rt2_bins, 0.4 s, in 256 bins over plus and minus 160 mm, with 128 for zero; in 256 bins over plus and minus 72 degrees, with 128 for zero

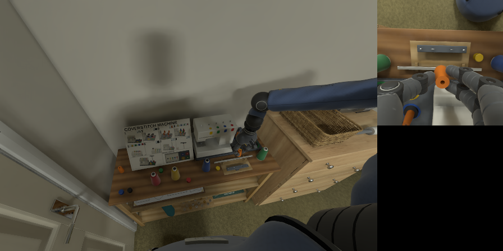R 551 -441 153, 0 1 -100, 6 100 1, 15, tips 0 -19 176, 15 19 178, -15 19 178. Base. Camera 135 -27 884, 69 -15 -71, -22 -98 0

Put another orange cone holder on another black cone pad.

0 168 51 126 128 128 130 254 128 128 128 128 128 128 128 128 128 128 128 128
